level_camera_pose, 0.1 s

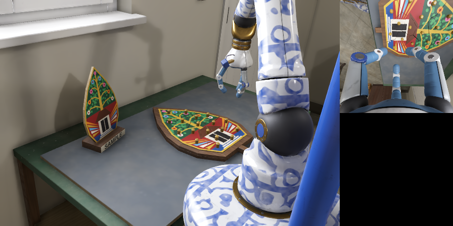R 247 436 1058, 0 100 0, -35 0 94, 47, tips 0 -31 146, 27 16 147, -27 16 147. Base. Camera 653, 3 45 89, 100 -6 0
R562609515500600500465500594047t500500500i500500500m500500500 B500500500

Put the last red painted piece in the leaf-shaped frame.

R563609514501600499470501595048
